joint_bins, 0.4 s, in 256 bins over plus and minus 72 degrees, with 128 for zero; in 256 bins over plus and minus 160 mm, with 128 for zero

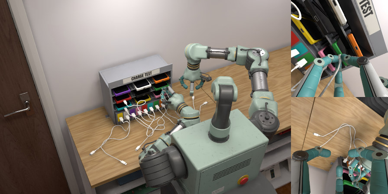R joints 100 39 -98 92 132 -107 -1, 533 -222 172, 0 0 -100, 4 100 0, 47, tips 0 -32 133, 28 16 132, -27 16 132. L joints 41 -9 -67 82 -22 -95 -77, 615 -108 154, 100 10 -1, 1 -1 100, 1, tips 0 11 145, 5 -6 144, -4 -6 144. Torso joints 392. Base. Camera -544 495 1253, 69 -30 -66, -42 -91 -3

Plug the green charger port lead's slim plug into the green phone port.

121 132 130 125 122 129 116 85 128 128 128 128 128 128 128 128 128 130 129 124 130 133 122 132 10 128 158 149 158 108 161 97 108 162 128 128 128 128
